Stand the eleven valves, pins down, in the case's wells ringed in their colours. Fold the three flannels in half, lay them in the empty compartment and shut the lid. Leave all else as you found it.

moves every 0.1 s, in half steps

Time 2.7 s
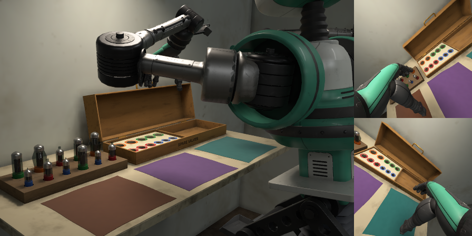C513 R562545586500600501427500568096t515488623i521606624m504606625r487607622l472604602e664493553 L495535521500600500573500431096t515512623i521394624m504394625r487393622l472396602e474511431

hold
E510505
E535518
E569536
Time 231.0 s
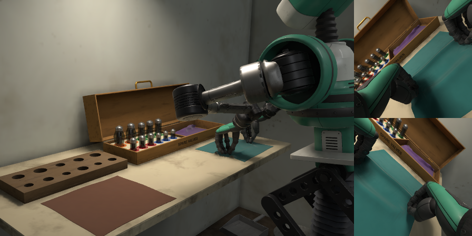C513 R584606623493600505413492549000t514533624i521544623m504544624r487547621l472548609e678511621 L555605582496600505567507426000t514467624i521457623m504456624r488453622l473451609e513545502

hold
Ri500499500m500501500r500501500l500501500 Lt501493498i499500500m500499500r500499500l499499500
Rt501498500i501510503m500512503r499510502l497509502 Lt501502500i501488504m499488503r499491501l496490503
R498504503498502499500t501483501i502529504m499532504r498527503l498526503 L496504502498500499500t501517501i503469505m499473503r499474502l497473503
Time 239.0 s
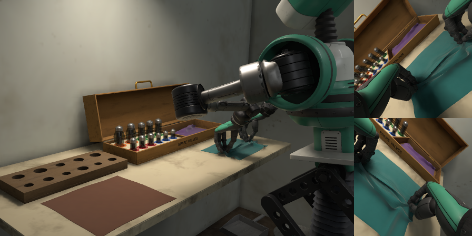C513 R584605623497600502413497549000t513543621i521551626m504564623r488553622l472588610e676508621 L555604582499600501567502426000t516457622i521445626m504449624r488453622l473451609e513545502

R500490500r500499500 L500488500
R500486500 L500486500
R502484501 L500484500i499518493m501506498
R500482500 L500482500
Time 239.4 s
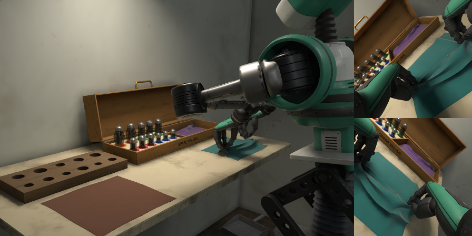C513 R584602623497600502413497549000t512550618i521547624m504563623r488552622l472588610e677507620 L555602582499600501567502426000t516457622i523445626m504449624r488453622l473451609e513544502

R500482500 L500482500t502479490
R500484500t505508496i499490495 L500484500
R500490500t503484507i501507503m500504503l500502499 L500490500m500508496
Rt504489507i501505502m500500502r500495500l500498500
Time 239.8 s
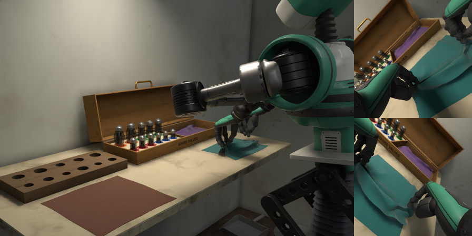C513 R584599623497600501413497549000t510549619i520543623m504564624r488552622l472588610e678506620 L555599582499600501567502426000t516456622i526448626m504448625r488453622l473451609e512543502

Ri501507503m500498502r500499500l500498500
Rt505496503m500495500l500500499
Rt505493503i500508502m500493500r500506500l499495500
Rt505484503i501513501m500500499r499510501l501481498
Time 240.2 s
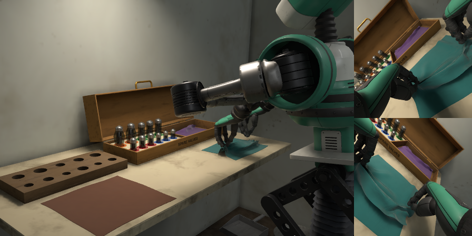C513 R584599623497600501413497549000t510547622i521547624m504560625r488552621l472581611e678506620 L555599582499600501567502426000t516456622i526448626m504448625r488453622l473451609e512543502

Rt504478502i502521501m500508500r499514501l501489498
Rt503477501i502523500m500513500r500515500l500501497
Rt500480500i500520500m500514500r501516499l500511499
Rt501486500i498515500m500513500l500512500
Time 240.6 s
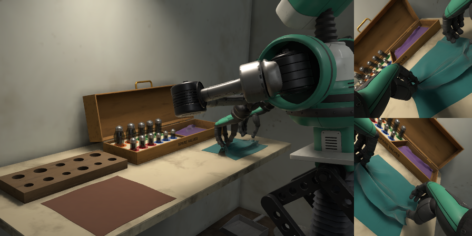C513 R584599623497600501413497549035t514522624i523572626m504571625r488570622l473574610e678506620 L555599582499600501567502426000t516456622i526448626m504448625r488453622l473451609e512543502

Rr500511500l500508500
Ri499504500
hold
hold
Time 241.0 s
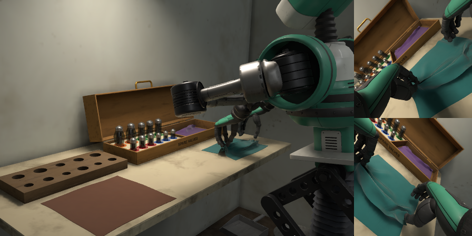C513 R584599623497600501413497549051t515514624i521580626m504580625r488581622l473582610e678506620 L555599582499600501567502426000t516456622i526448626m504448625r488453622l473451609e512543502

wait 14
R503504495t500505500i500496500m500496500r500496500l500498500
R504512491t500506500i500495500m500495500r500495500l500497500
R505516489498500499500t500506500i500495500m500495500r500495500l500497500
R504518491t500504500i500495500m500496500r500495500l500497500
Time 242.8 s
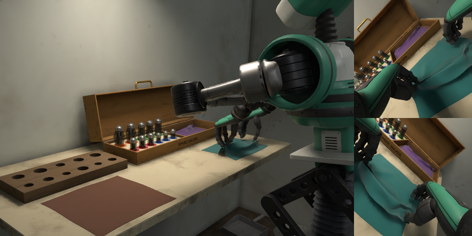C513 R585601622498600501413497549042t515519624i521576626m504575625r488576622l473579610e678507620 L555599582499600501567502426000t516456622i526448626m504448625r488453622l473451609e512543502

R503514492t500506499i500496499m500499500r500497500l500495500
R502512494t499500500i500498500m500498500l500500499
R501510496t500503500i500497500l500498500
R501510498t501509498i500494499m500497499l500499500
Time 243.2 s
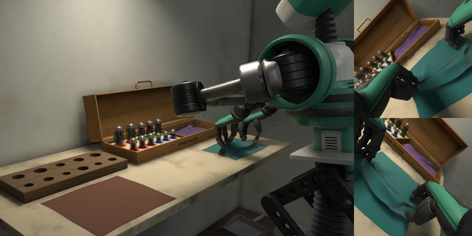C513 R585604621498600501413498549035t515522624i521572625m504573625r488573622l472577609e677509621 L555599582499600501567502426000t516456622i526448626m504448625r488453622l473451609e512543502

R501510498t500499500i500501500m500499500
R501508498m500500501
R501504498m500501501
Rt500498501
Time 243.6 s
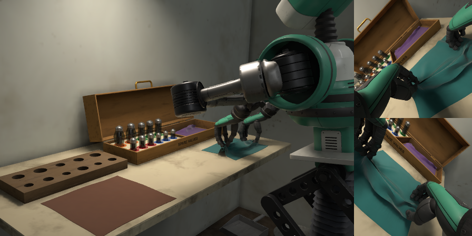C513 R585606621498600501413498549035t515522624i521572625m504572626r488573622l472575609e677509621 L555599582499600501567502426000t516456622i526448626m504448625r488453622l473451609e512543502

hold
Rt500498501
hold
Rt500504500i500495500m500494500r500495500l500496500
Rt500505500
Ri500495500m500494500r500495500l500495500
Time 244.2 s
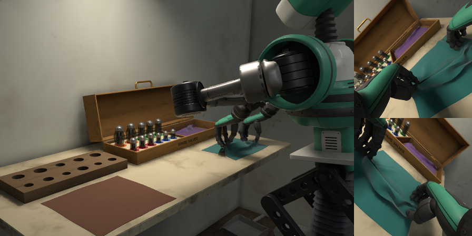C513 R586606620498600501413498549029t515524625i521569625m504568626r488569622l472572609e677509621 L555599582499600501567502426000t516456622i526448626m504448625r488453622l473451609e512543502

Rt500505500i500495500m500494500r500494500l500495500
R499502502t500506500i500495500m500494500l500495500
Rt500507500i500495500m500494500r500494500l500495500
Rt501502499i500495500m500494499r500494500l500495500
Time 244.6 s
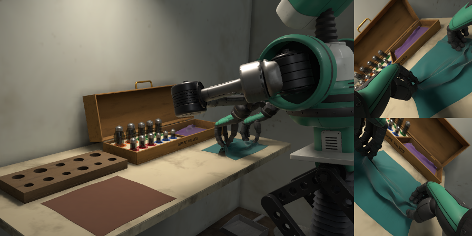C513 R586606620498600501413498549022t514525625i521563625m504561626r488563622l472566609e676509621 L555599582499600501567502426000t516456622i526448626m504448625r488453622l473451609e512543502

Rt501502499i500495500m500494500r500494500l500494500
Ri500495500m500494500r500494500l500494500
Ri500494500m500495500r500494500l500494500
Ri500494500m500494500r500494500l501494500
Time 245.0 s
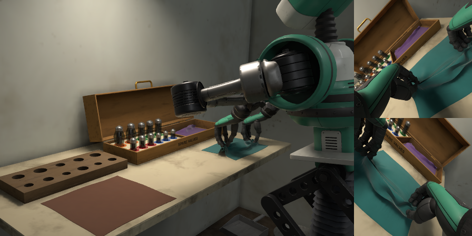C513 R586606620498600501413498549016t515524625i521557626m504554626r488555622l472559609e676509621 L555599582499600501567502426000t516456622i526448626m504448625r488453622l473451609e512543502

Ri500494500m500494500r500494500l501494500
Ri500494499m500494499r500494499l500494500
Ri500493499l500494500
Rt500509498i500496498
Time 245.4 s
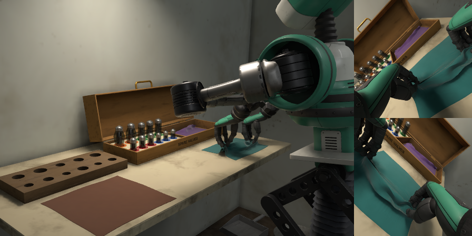C513 R585606620498600501413498549008t515526625i521549625m504549626r488548621l472551610e676509621 L555599582499600501567502426000t516456622i526448626m504448625r488453622l473451609e512543502

Rt501516497i500494498m501496498r500499500
Rt501521494i499493497m501494497
Rt501519495i499493497
hold
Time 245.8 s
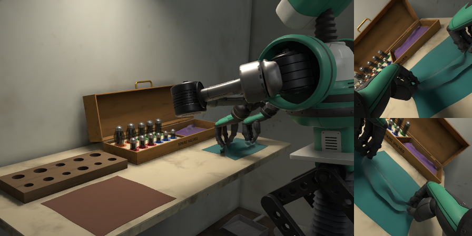C513 R585606620498600501413498549000t515533624i520548625m504548625r488547621l472549610e676509621 L555599582499600501567502426000t516456622i526448626m504448625r488453622l473451609e512543502

Rm500494497
hold
Rt501517494i500490496
hold
hold
Rt501518494
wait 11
R500500500
R500496500
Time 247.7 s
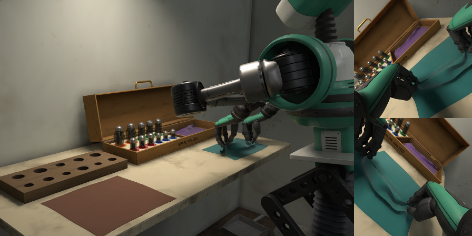C513 R585606620498600501413498549000t516533624i523548625m503548626r488547621l472549610e676509621 L555599582499600501567502426000t516456622i526448626m504448625r488453622l473451609e512543502

R500494500
R500492500
R500488500
R500484500501500498500
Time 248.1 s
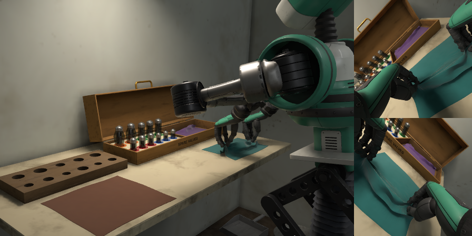C513 R585604620498600501413498549000t516533624i523548625m503548626r488547622l472549610e677509621 L555599582499600501567502426000t516456622i526448626m504448625r488453622l473451609e512543502

R500482500
R500480500
R501478498 L500494500
R500476500 L500490500e498490503
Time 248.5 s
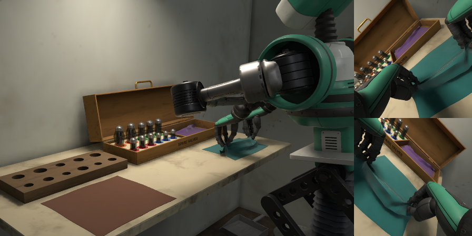C513 R585600620498600501413498549000t516533624i523548625m503548626r488547622l472549610e679507620 L555598582499600501567502426000t516456622i526448626m504448625r488453622l473451609e512543502

R500474500 L500484500
R500474500 L500480500
R500472500 L498476499
R500474500 L498476499
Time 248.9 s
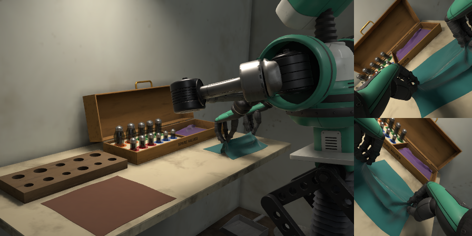C513 R585594620498600501413498549000t516533624i523548625m503548626r488547622l472549610e681505618 L555594582499600501567502426000t516456622i526448626m504448625r488453622l473451609e512540502

R500476500 L501476498
R502480501 L500480500
L500488500
R500496500
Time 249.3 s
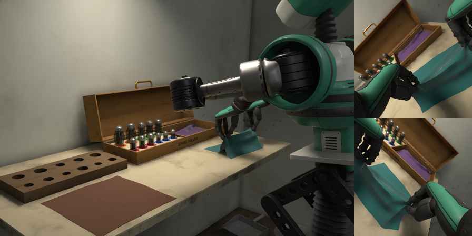C513 R586591620498600501413498549000t516533624i523548625m503548626r488547622l472549610e683504617 L555591582499600501567502426000t516456622i526448626m504448625r488453622l473451609e511539502

hold
hold
hold
R500498500 L500498500
R502488501 L500488500
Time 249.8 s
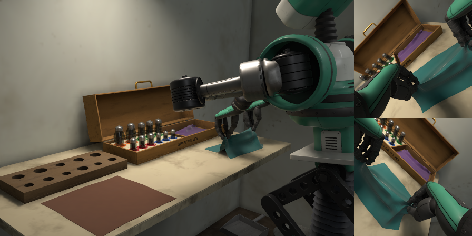C513 R585591620499600501413498549000t516533624i523548625m503548626r488547622l472549610e683504617 L555590582499600501567502426000t516456622i526448626m504448625r488453622l473451609e511539502

R502478501 L500476500
R500468503 L498468499
R500464503 L498464499e496480502
R500462503 L498464499498498499500e497478505
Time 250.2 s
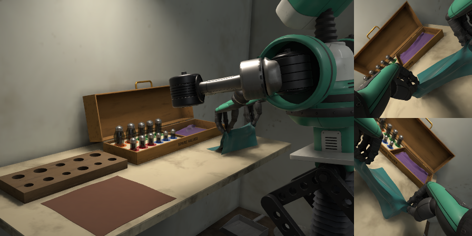C513 R585584621498600501413498549000t516533624i523548625m503548626r488547622l472549610e686503615 L554584582499600501567502426000t516456622i526448626m504448625r488453622l473451609e511537502

R500464503e505476489 L499462502
R500464503e505476489 L499462502
R499462504500500497500e509482491 L498462499
R500462503e509486491 L498464499
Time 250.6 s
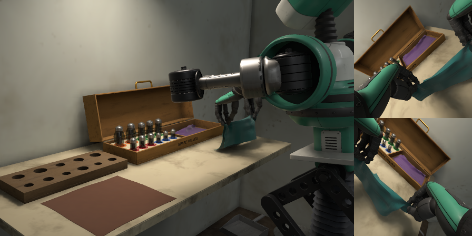C513 R585576621499600500413499549000t516533624i523548625m503548626r488547622l472549610e687499613 L554576582499600501568501426000t516455622i527448626m504448625r488453622l473451609e510533503

R502464504e505482489 L498464499
R500470503e504484491 L500468500
R500476503e503488492 L498476499
hold
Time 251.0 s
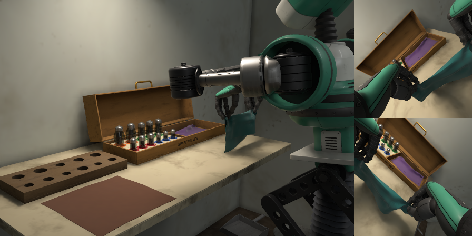C513 R586571622499600500413499549000t516533624i523548625m503548626r488547622l472549610e688496611 L554570582499600501568501426000t516455622i527448626m504448625r488453622l473451609e510530504

L498496499
hold
hold
hold
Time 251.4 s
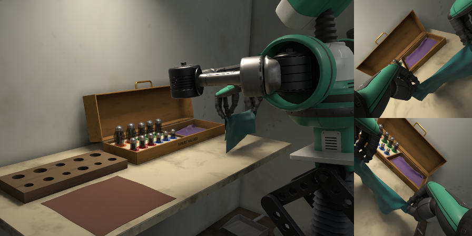C513 R586571622499600500413499549000t516533624i523548625m503548626r488547622l472549610e688496611 L554570582499600501568501426000t516455622i527448626m504448625r488453622l473451609e510530504

hold
hold
hold
hold
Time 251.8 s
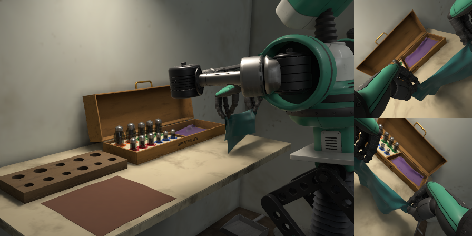C513 R586571622499600500413499549000t516533624i523548625m503548625r488547622l472549610e688495611 L554570582499600501568501426000t516455622i527448626m504448625r488453622l473451609e510530504

hold
hold
hold
hold
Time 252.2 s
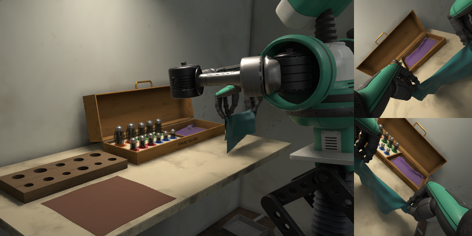C513 R586571622499600500413499549000t516533624i523548625m503548626r488547622l472549610e688495611 L554570582499600501568501426000t516455622i527448626m504448625r488453622l473451609e510530504

hold
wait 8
B506500500
B515500500
B524500500
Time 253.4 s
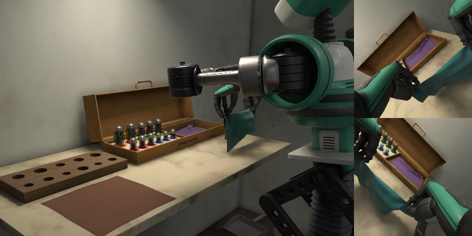C513 R584570624499600501413499549000t516533624i523548625m503548625r488547622l472549610e687495613 L552569584499600501568502426000t516455622i527448626m504448625r488453622l473451609e508530506

B530500500
B534501500
B534501500
R501498498 B530500500
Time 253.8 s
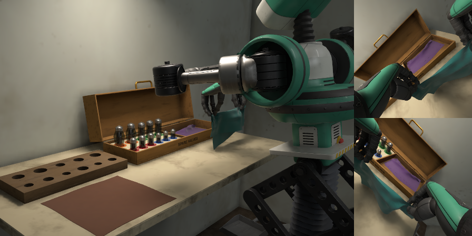C513 R572571634500600500413500549000t516533624i523548625m503548626r488547622l472549610e676496622 L541570594499600501568501426000t516455622i527448626m504448625r488453622l473451609e498530515

B523500500
B514500500
hold
hold
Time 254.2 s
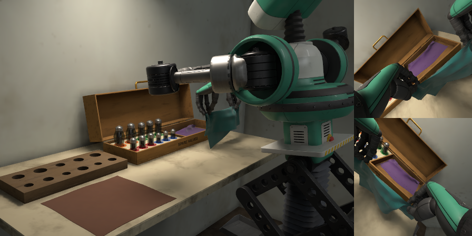C513 R568571638500600500413500549000t516533624i523548625m503548626r488547622l472549610e671495627 L537570598499600500568501426000t516455622i527448626m504448625r488453622l473451609e493530519

hold
hold
hold
L499500502
